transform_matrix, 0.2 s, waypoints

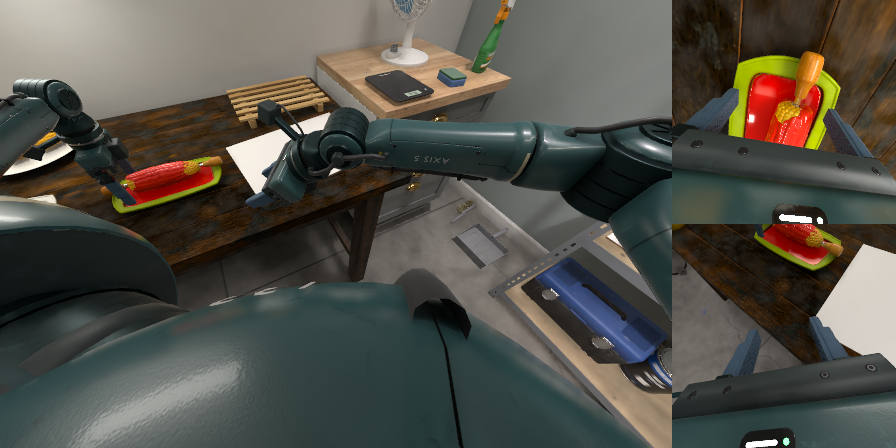R 351 258 138, -2 77 -63, 99 10 9, 64. L 331 656 42, -3 3 -100, 70 72 0, 110. Camera 99 23 442, 56 19 -80, 32 -95 0
right matrix: -0.128 0.992 -0.021 0.351 0.626 0.097 0.773 0.258 0.769 0.086 -0.633 0.138; gripper: 0.064
left matrix: -0.718 0.695 -0.030 0.331 0.694 0.719 0.030 0.656 0.043 0.000 -0.999 0.042; gripper: 0.110

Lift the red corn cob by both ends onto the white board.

right matrix: -0.046 0.999 -0.019 0.345 0.590 0.042 0.807 0.271 0.806 0.026 -0.591 0.130
left matrix: -0.721 0.693 -0.030 0.331 0.692 0.721 0.031 0.657 0.043 0.001 -0.999 0.026
